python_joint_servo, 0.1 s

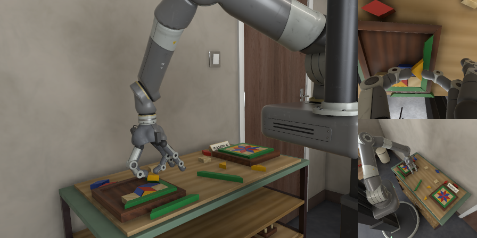R joints -84 57 -48 104 42 55 67, 422 395 877, 0 -1 -100, 25 -97 1, 21, tips 0 -25 158, 30 110 168, 0 19 160, -30 111 168. Torso joints 829. Base. Camera -400 635 1182, 91 -39 -14, -40 -92 -5
arm.servo_j([-1.475, 0.994, -0.843, 1.821, 0.742, 0.964, 1.169])
arm.gripper.move(0.021)
arm.move_thumb(0.000, -0.025, 0.158)
arm.move_index(0.030, 0.110, 0.168)
arm.move_middle(0.000, 0.019, 0.160)
arm.move_ring(-0.030, 0.111, 0.168)
torso.move(0.829)
base.move(0.000, 0.000, 0.000)

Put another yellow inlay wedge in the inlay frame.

arm.servo_j([-1.476, 1.004, -0.844, 1.811, 0.734, 0.969, 1.178])
arm.gripper.move(0.006)
arm.move_thumb(0.000, -0.023, 0.157)
arm.move_middle(0.000, 0.017, 0.159)
